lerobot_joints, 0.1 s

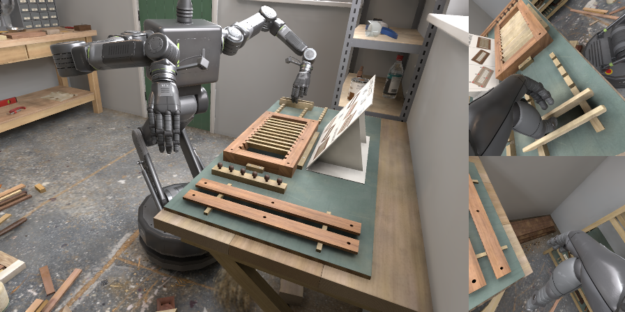R joints 97 54 -82 92 -121 82 -118, 590 -334 987, 0 0 -100, 91 -41 0, 96, tips 15 -12 123, 21 106 124, 4 106 125, -13 107 122, -28 104 102. L joints 60 119 -88 101 141 -59 -101, 188 547 842, -4 6 -100, -51 86 7, 21, tips 15 -29 124, 24 -65 125, 7 -64 125, -10 -40 66, -22 -39 60. Torso joints 242. Base. Camera 1270 -648 1333, -70 53 -47, 58 81 5
{"right_j1.pos": 97.0, "right_j2.pos": 54.0, "right_j3.pos": -81.5, "right_j4.pos": 92.4, "right_j5.pos": -121.0, "right_j6.pos": 82.3, "right_j7.pos": -117.9, "right_grip.pos": 100, "right_thumb_x.pos": 14.9, "right_thumb_y.pos": -12.1, "right_thumb_z.pos": 123.1, "right_index_x.pos": 21.1, "right_index_y.pos": 105.7, "right_index_z.pos": 124.2, "right_middle_x.pos": 3.9, "right_middle_y.pos": 106.3, "right_middle_z.pos": 125.3, "right_ring_x.pos": -12.5, "right_ring_y.pos": 106.7, "right_ring_z.pos": 121.6, "right_little_x.pos": -28.2, "right_little_y.pos": 104.4, "right_little_z.pos": 102.2, "left_j1.pos": 59.8, "left_j2.pos": 118.8, "left_j3.pos": -88.4, "left_j4.pos": 100.8, "left_j5.pos": 141.1, "left_j6.pos": -59.1, "left_j7.pos": -101.2, "left_grip.pos": 21, "left_thumb_x.pos": 15.1, "left_thumb_y.pos": -28.8, "left_thumb_z.pos": 124.2, "left_index_x.pos": 23.7, "left_index_y.pos": -64.8, "left_index_z.pos": 125.3, "left_middle_x.pos": 6.6, "left_middle_y.pos": -63.9, "left_middle_z.pos": 125.5, "left_ring_x.pos": -9.8, "left_ring_y.pos": -40.3, "left_ring_z.pos": 66.0, "left_little_x.pos": -21.6, "left_little_y.pos": -38.8, "left_little_z.pos": 59.5, "t1.pos": 241.6, "forward.pos": 0.0, "left.pos": 0.0, "turn_left.pos": 0.0}

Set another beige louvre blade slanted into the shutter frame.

{"right_j1.pos": 97.0, "right_j2.pos": 54.0, "right_j3.pos": -81.5, "right_j4.pos": 92.5, "right_j5.pos": -121.0, "right_j6.pos": 82.3, "right_j7.pos": -117.9, "right_grip.pos": 100, "right_thumb_x.pos": 14.9, "right_thumb_y.pos": -12.0, "right_thumb_z.pos": 123.1, "right_index_x.pos": 21.1, "right_index_y.pos": 105.6, "right_index_z.pos": 124.2, "right_middle_x.pos": 3.9, "right_middle_y.pos": 106.3, "right_middle_z.pos": 125.3, "right_ring_x.pos": -12.6, "right_ring_y.pos": 106.7, "right_ring_z.pos": 121.6, "right_little_x.pos": -28.2, "right_little_y.pos": 104.3, "right_little_z.pos": 102.2, "left_j1.pos": 60.1, "left_j2.pos": 117.7, "left_j3.pos": -90.1, "left_j4.pos": 100.2, "left_j5.pos": 141.2, "left_j6.pos": -57.8, "left_j7.pos": -102.1, "left_grip.pos": 13, "left_thumb_x.pos": 15.1, "left_thumb_y.pos": -32.6, "left_thumb_z.pos": 124.2, "left_index_x.pos": 23.7, "left_index_y.pos": -59.8, "left_index_z.pos": 125.3, "left_middle_x.pos": 6.6, "left_middle_y.pos": -57.9, "left_middle_z.pos": 125.5, "left_ring_x.pos": -9.9, "left_ring_y.pos": -40.6, "left_ring_z.pos": 65.3, "left_little_x.pos": -21.4, "left_little_y.pos": -38.8, "left_little_z.pos": 59.6, "t1.pos": 241.6, "forward.pos": 0.0, "left.pos": 0.0, "turn_left.pos": 0.0}
